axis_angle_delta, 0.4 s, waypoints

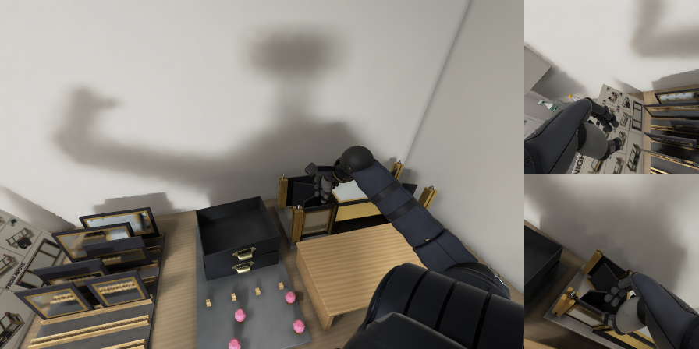R 405 -589 204, 1 0 -100, 83 -56 1, 17, tips 15 31 125, 24 63 125, 6 63 125, -10 40 66, -22 39 59. L 703 125 379, 5 2 -100, -99 -10 -6, 17, tips 15 -31 125, 24 -63 126, 6 -63 126, -10 -40 66, -22 -39 59. Base. Head -43 35. Camera 115 -60 688, 60 -56 -57, -68 -73 0

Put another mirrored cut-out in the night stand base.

right position: 0.0 0.0 7.0; gripper: 1.8; thumb: 0.0 -0.1 0.0; index: 0.0 0.0 0.0; middle: 0.0 0.0 0.0; ring: 0.0 0.0 0.0; little: 0.0 0.0 0.0
left position: 0.0 0.0 0.0; gripper: 1.7; index: 0.0 0.0 0.0; middle: 0.0 0.0 0.0; ring: 0.0 0.0 0.0; little: 0.0 0.0 0.0
base: 0.0 0.0 0.0
